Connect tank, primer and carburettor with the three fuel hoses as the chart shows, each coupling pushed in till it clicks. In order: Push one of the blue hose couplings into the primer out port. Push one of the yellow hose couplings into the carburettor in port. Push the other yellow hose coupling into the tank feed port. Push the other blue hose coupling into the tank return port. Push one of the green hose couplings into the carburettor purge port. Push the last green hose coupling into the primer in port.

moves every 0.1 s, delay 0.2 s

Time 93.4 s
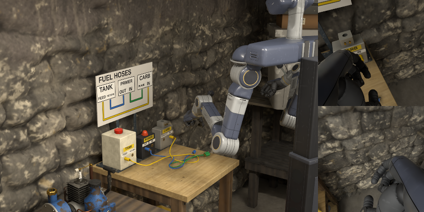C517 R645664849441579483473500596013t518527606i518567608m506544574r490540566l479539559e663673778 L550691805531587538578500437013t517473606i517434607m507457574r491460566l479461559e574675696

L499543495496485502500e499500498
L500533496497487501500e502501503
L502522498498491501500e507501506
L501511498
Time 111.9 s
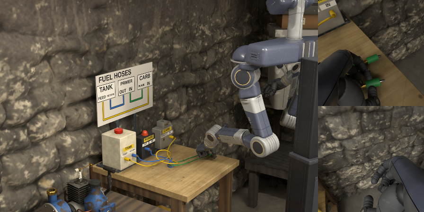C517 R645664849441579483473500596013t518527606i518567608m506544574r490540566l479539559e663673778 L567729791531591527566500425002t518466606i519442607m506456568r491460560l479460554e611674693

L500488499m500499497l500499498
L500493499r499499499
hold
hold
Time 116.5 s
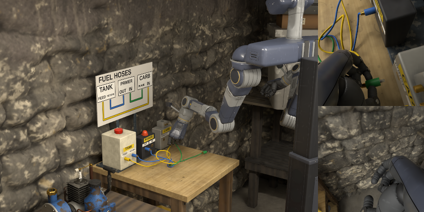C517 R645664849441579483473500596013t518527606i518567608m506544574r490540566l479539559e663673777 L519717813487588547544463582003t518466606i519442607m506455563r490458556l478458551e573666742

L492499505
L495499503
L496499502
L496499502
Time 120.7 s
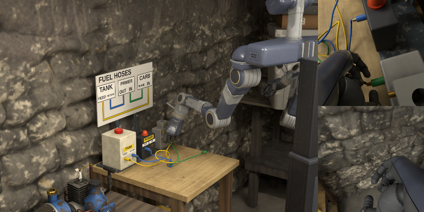C517 R645664850441579483473500596013t518527606i518567608m506544574r490540566l479539559e663673777 L515713816488588546545464582014t517474607i517433608m506456573r490460565l479461560e570662747

L529490487496527511500
L532494487497530512500
L533496488499531511500
L533500488500531510500
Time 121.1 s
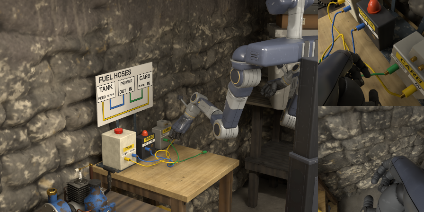C517 R645664849441579483473500596013t518527606i518567608m506544574r490540566l479539559e663673778 L526707811490589545576477561013t517473607i517433608m506457574r490460566l479461560e577671734

L533503489501530509500
L533506490501531507500
L532508492501531506500
L529510493500531506500
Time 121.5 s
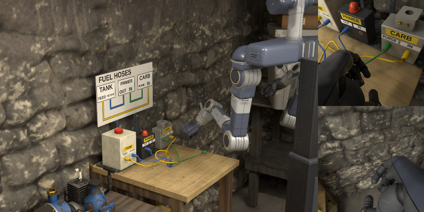C517 R645664849441579483473500596013t518527606i518567608m506544574r490540566l479539559e663673778 L539707806498588547596489526013t517473607i517433608m506457574r490460566l479461560e585677714

L527512493500532505500
L523514494500532504500
L519516496499531503500
L513515498498528503500
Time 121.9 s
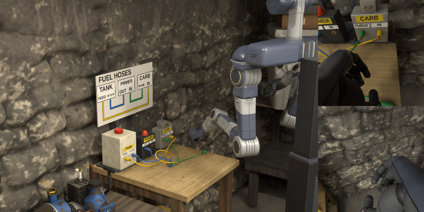C517 R645664849441579483473500596013t518527606i518567608m506544574r490540566l479539559e663673778 L554713803515589544596498472013t517473607i517433608m506457574r490460566l479461560e593677698

L509513498499523502500
L505512498499517501500
L503511499499511501500
L501506499500506501500
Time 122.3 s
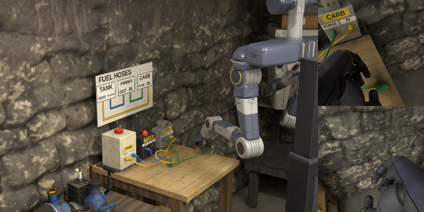C517 R645664850441579483473500596013t518527606i518567608m506544574r490540566l479539559e663673778 L560719802527590534579500439013t517473607i517433608m506457574r490460566l479461560e596677694

hold
hold
hold
L500503505495500504500
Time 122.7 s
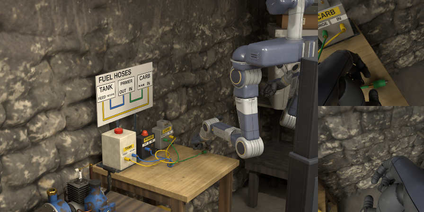C517 R645664849441579483473500596013t518527606i518567608m506544574r490540566l479539559e663673778 L560721802528590532574501433013t517473607i517433608m506457574r490460566l479461560e596677695

L500507510491500507500
L500510510492500506500
L501512505494500505500
L501512500
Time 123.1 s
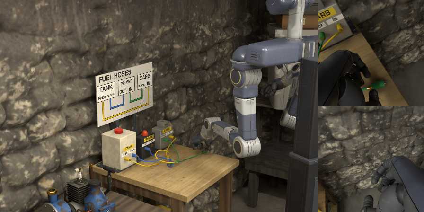C517 R645664849441579483473500596013t518527606i518567608m506544574r490540566l479539559e663673778 L560724804522594524574500432013t517473607i517433608m506457574r490460566l479461560e594677698

L501510499
L500508498
L500504499
hold
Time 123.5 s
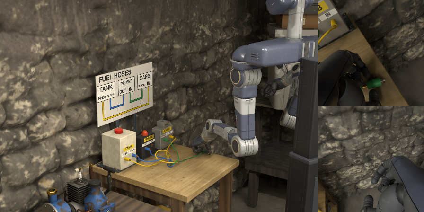C517 R645664849441579483473500596013t518527606i518567608m506544574r490540566l479539559e663673778 L560729805519596521574500433013t517473607i517433608m506457574r490460566l479461560e592678700

hold
hold
L500500499504501496500
L500501499507503493500
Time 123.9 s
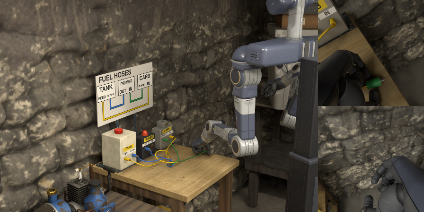C517 R645664849441579483473500596013t518527606i518567608m506544574r490540566l479539559e663673778 L560730805519596521574500433013t517473607i517433608m506457574r490460566l479461560e592678700

L500502499507503494500
L500502499506502496500
L500501499
L500501499501500499500
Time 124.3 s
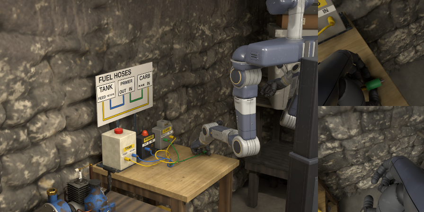C517 R645664849441579483473500596013t518527606i518567608m506544574r490540566l479539559e663673778 L560730805527592527572499430013t517473607i517433608m506457574r490460566l479461560e593677699

hold
Lt499500500
Lt500497500i501504500
Lt500496500i501505500
Lt500496500i501505500
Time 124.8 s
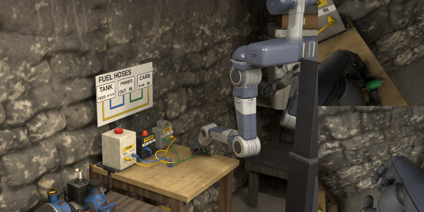C517 R645664849441579483473500596013t518527606i518567608m506544574r490540566l479539559e663673778 L560730805529591529571500430013t518473606i517433608m506457574r490460566l479461560e594677699

Li500505500
Lt499502500i500505500
Li500505500
Li500505500
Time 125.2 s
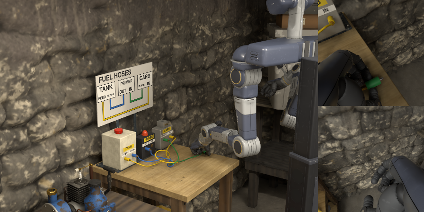C517 R645664849441579483473500596013t518527606i518567608m506544574r490540566l479539559e663673778 L560730805529591529571500430008t518470607i518438608m506456574r490460566l479461560e594677699

Li501505500
Lt500499500i500501499
Lt501494498i501504497m500500498r500499498l500500498
Lt501490496i502507495m500500497r500500497
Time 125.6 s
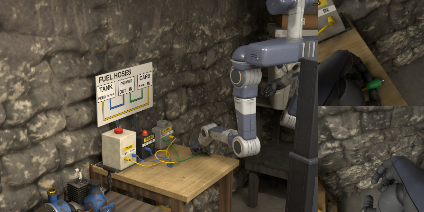C517 R645664850441579483473500596013t518527606i518567608m506544574r490540566l479539559e663673778 L560730805529591530571500430007t518472606i519444608m506456574r490460566l479461560e594677699

Lt501490496i502509495m500500497l501500497
Lt500495498i501506497m500500497r500500497
L500499499t499496498i500507496m500500497r500500497l501499497
L500498499t499495497i500508495m500500497r500500497
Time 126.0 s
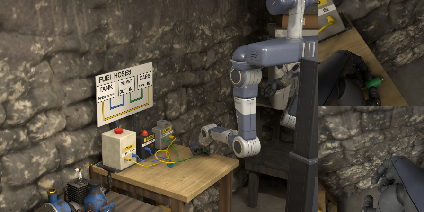C517 R645664849441579483473500596013t518527606i518567608m506544574r490540566l479539559e663673778 L560731805529591529571500430003t519468606i520444608m506456572r490460564l479461558e594677699

L500496499t500497497m500500497r500500497l500500498
L500493499t499500498i501505497m500500497r500500497l500500498
L500490499m500500497l500500498
L500487499m500500497r499499498l500499498
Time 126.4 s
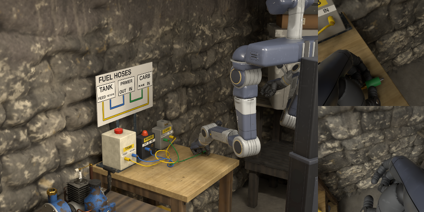C517 R645664850441579483473500596013t518527606i518567608m506544574r490540566l479539559e663673778 L560730805529591529571500430003t518467606i518443608m506456568r491460560l479460554e594677699

L500487500
L500488500i501505498m500499498l500499499
L501492500r500498499l500499499
hold
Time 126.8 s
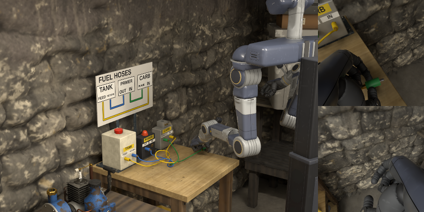C517 R645664849441579483473500596013t518527606i518567608m506544574r490540566l479539559e663673778 L560725805529591529571500430004t517468605i519443607m506456564r490459557l479459552e594677698

hold
hold
L497490498501493499500
L494480498503486497500
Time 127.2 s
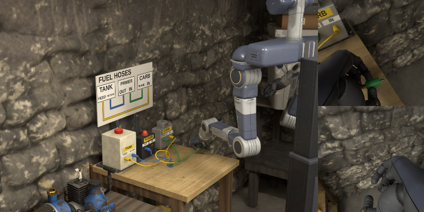C517 R645664849441579483473500596013t518527606i518567608m506544574r490540566l479539559e663673778 L560723805529591529571500430004t517468605i519443608m506455563r490458556l478458551e594677699

L488475496505478497500
L482475493506472497500
L476478491507469498500t501498499i501505497
L470483489506468499500t501497499i501506496
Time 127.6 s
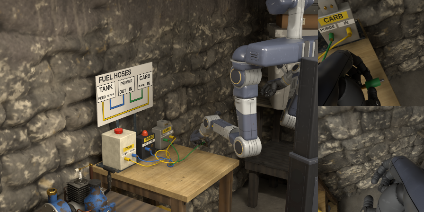C517 R645664849441579483473500596013t518527606i518567608m506544574r490540566l479539559e663673778 L557716805525589538583500445004t517468605i519443608m506455563r490458556l478458551e595677697

L465488488505468500500t501496499i501507496
L461492487504468501500t500495498i501509495
L458497487501468501500t500494497i502510495
L457499487500468502500t500493496i502511494
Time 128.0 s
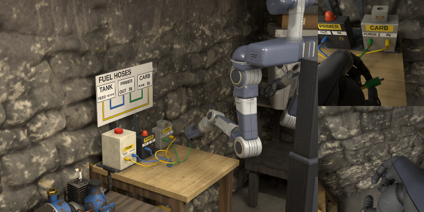C517 R645664849441579483473500596013t518527606i518567608m506544574r490540566l479539559e663673778 L544709801505584553599501489004t518468606i518443608m506455563r490458556l478458551e594677697

L458503487498468502500t500494496
L459507488496468501500
L460510490495468500500
L463512492494469499500
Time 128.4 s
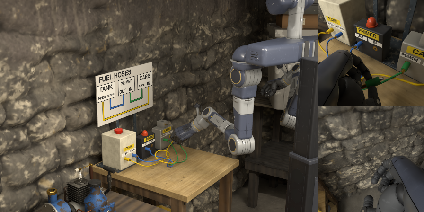C517 R645664849441579483473500596013t518527606i518567608m506544574r490540566l479539559e663673778 L526708797481584551595503530003t518467606i518443608m506455563r490458556l478458551e588678707

L471512494494473498500
L478511496495478498500
L484510497497485498500t499496497i502509494
L488509497498492499500t500497498i502508495r500499499
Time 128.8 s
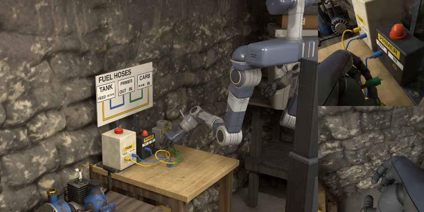C517 R645664850441579483473500596013t518527606i518567608m506544574r490540566l479539559e663673778 L509713793462587531571507570003t519467606i518443608m506455563r490458556l478458551e578674726

L494506497t499498498
Lt499501499i501506497
hold
hold
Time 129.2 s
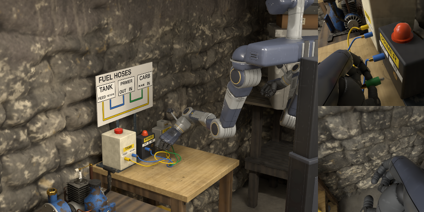C517 R645664849441579483473500596013t518527606i518567608m506544574r490540566l479539559e663673777 L502718791458589519556509582003t518467606i519443608m506455563r490457556l478458551e574670734

Lt500498499
hold
L500499500
hold
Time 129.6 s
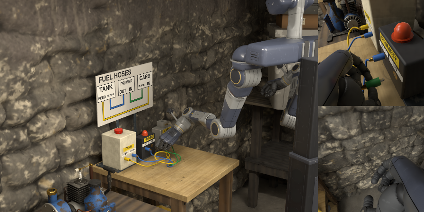C517 R645664849441579483473500596013t518527606i518567608m506544574r490540566l479539559e663673777 L502718791458589519557509582005t518469606i519444607m506455563r490457555l478458551e574670734

hold
hold
L497499501500503499500
L493498503500505499500
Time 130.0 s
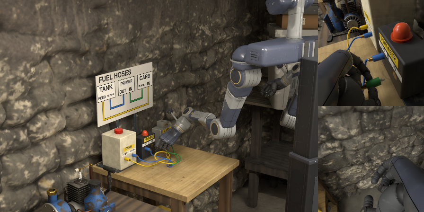C517 R645664849441579483473500596013t518527606i518567608m506544574r490540566l479539559e663673778 L502718792458589519557509582004t518468606i519443608m506455563r490457555l478458551e574670734

L492498503500504499500
L494499503
L495500503
L496499503
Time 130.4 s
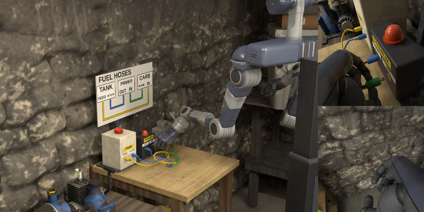C517 R645664849441579483473500596013t518527606i518567608m506544574r490540566l479539559e663673778 L499718793461590521561508579004t518468606i519443608m506455563r490457555l478458551e573670734

L496499502
L497499502
L498499501
hold
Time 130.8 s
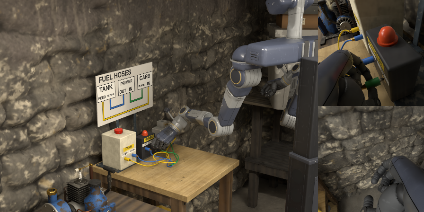C517 R645664849441579483473500596013t518527606i518567608m506544574r490540566l479539559e663673777 L497718795461590521561508579004t518468606i519444607m506455563r490457555l478458551e571668736

Lt500497498
Lt500496498i501507497
Lt500495497i501508496
Lt500492496i502511494r500500501
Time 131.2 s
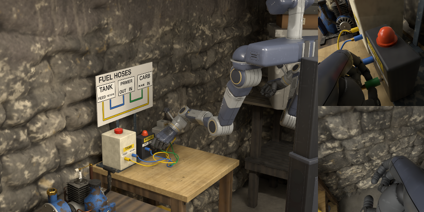C517 R645664849441579483473500596013t518527606i518567608m506544574r490540566l479539559e663673777 L497718795461590521561508579004t518468606i519443607m506455563r490457555l478458551e571668737

Lt502486492i504517489m500500501l500500501
L499498500t502484490i504519487
L498498502t502481489i505522486m500499500
L497498504m500500499r499500499l500500499
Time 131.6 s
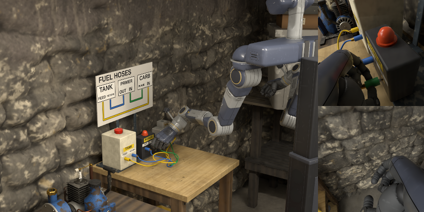C517 R645664849441579483473500596013t518527606i518567608m506544574r490540566l479539559e663673778 L497718795461590521561509579002t517466606i519443608m506455563r490457556l478458551e571668737

L495497508
L494496511
L494496512
L494497513
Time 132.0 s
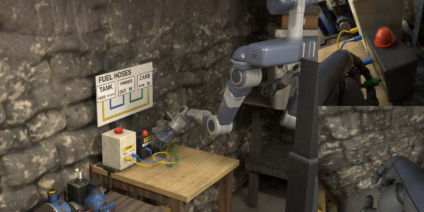C517 R645664849441579483473500596013t518527606i518567608m506544574r490540566l479539559e663673778 L496717795461590520560509579002t516466605i518443608m506455563r490457556l478458551e570667738

L494497512
hold
L496496510
hold
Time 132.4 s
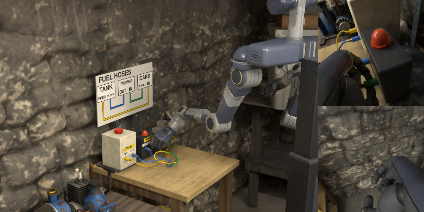C517 R645664849441579483473500596013t518527606i518567608m506544574r490540566l479539559e663673778 L495717797461590520560509580002t516465605i518443608m506455563r489457556l478458551e569665741

hold
hold
L498497506
L500498502
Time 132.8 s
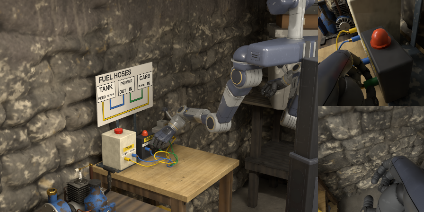C517 R645664849441579483473500596013t518527606i518567608m506544574r490540566l479539559e663673778 L495717797461590520560509580002t516465605i518443608m506455563r489457556l478458551e569665741

L502499500
L503500498
L503500498
hold
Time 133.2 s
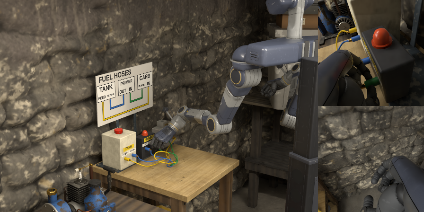C517 R645664850441579483473500596013t518527606i518567608m506544574r490540566l479539559e663673778 L496718796461590521560508579002t517466606i518443608m506455563r489457556l478458551e570666739

hold
L501500500t501490495i503512494
Lt499500500i500501500
L500499501t499502500i497499500
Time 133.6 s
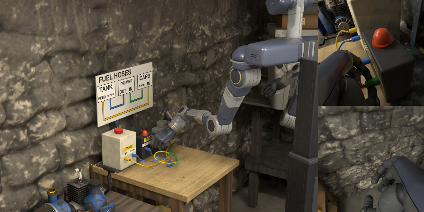C517 R645664849441579483473500596013t518527606i518567608m506544574r490540566l479539559e663673778 L496718796461590521561508579002t518466606i519443609m506455563r489457556l478458551e570667738

Lt499503500i494498499
Lt500504500i498498499
L501497499t499507500i498491499m500501503r500501502l500501501
L506491495t499505500i498491498m500501507r501503503l501503503
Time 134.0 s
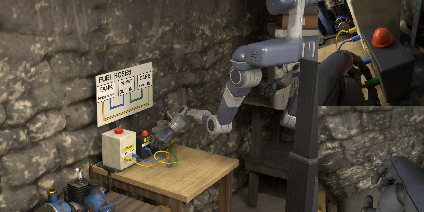C517 R645664849441579483473500596013t518527606i518567608m506544574r490540566l479539559e663673778 L496718796461590521561508579005t518468606i519441609m506455563r489457556l478458551e570667739

L512485491501501501500t499501500i499494499m500502507r500502506l501502505
L519481485503507502500t500499500i500499500m500500506r500501504
L523479481505514504500i500501500m500500505
L529477476506518505500r500500502l500499503
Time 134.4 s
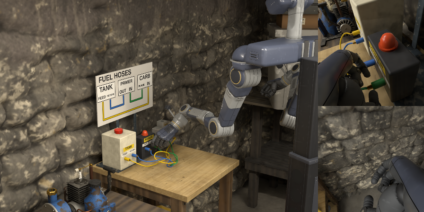C517 R645664850441579483473500596013t518527606i518567608m506544574r490540566l479539559e663673778 L498714795461589522562508578015t517474606i517432607m506457569r490460559l478461554e572669736

L534476472508521505500i500501500
L538475470508523504500r500500502l501500502
L541473468508525502500m500500501r500500502l501500501
L542472467507527500500r500500502
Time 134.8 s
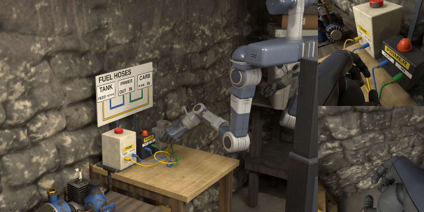C517 R645664849441579483473500596013t518527606i518567608m506544574r490540566l479539559e663673778 L512703784465583542582505558013t517473606i517433608m506457574r490460563l478460558e585677712

L541472468504529499500r500500502l500501501
L535474472502529499500
L525478479500526499500
L516483487499521499500
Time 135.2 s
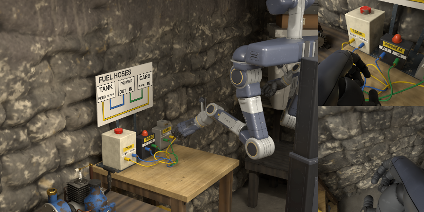C517 R645664849441579483473500596013t518527606i518567608m506544574r490540566l479539559e663673778 L529692773483580558597502525013t517473606i517433608m506457574r490460565l479460559e605674685

L508488494499516499500
L504492497499511499500
hold
hold
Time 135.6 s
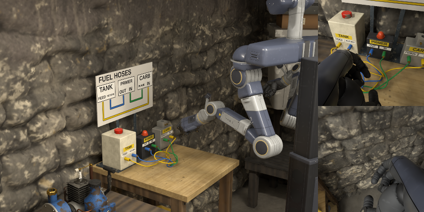C517 R645664849441579483473500596013t518527606i518567608m506544574r490540566l479539559e663673778 L537685766503580560600500494013t517473606i517433608m506457574r490460566l478461559e610669676

hold
hold
hold
L500501499
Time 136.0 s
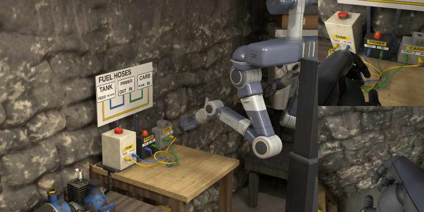C517 R645664849441579483473500596013t518527606i518567608m506544574r490540566l479539559e663673778 L538684766506580559599500489013t517473606i517433608m506457574r490460566l478461559e610669676

hold
L500500498
hold
hold
hold
